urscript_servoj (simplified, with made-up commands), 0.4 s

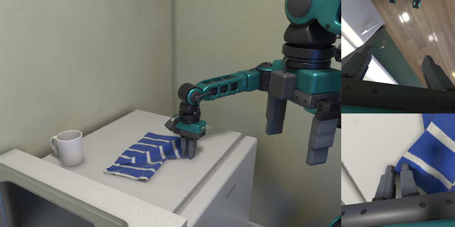R joints 100 91 -104 102 -92 86 -29, 359 -493 13, 1 -1 -100, 64 -77 2, 15. L joints 132 9 -91 85 -49 98 -101, 345 -29 289, 0 0 -100, 0 100 0, 94. Torso joints 123. Camera 650 328 511, -25 -89 -38, -96 28 -1
right: servoj([1.7453, 1.5874, -1.8084, 1.7836, -1.5976, 1.4980, -0.4980])
right: rq_move(213)
left: servoj([2.2995, 0.1527, -1.5908, 1.4906, -0.8561, 1.7094, -1.7581])
left: rq_move(0)
set_torso([0.123])

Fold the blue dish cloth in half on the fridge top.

right: servoj([1.7328, 1.5729, -1.8190, 1.7588, -1.5877, 1.4905, -0.5095])
right: rq_move(237)
left: servoj([2.2989, 0.1477, -1.5912, 1.4820, -0.8560, 1.7126, -1.7611])
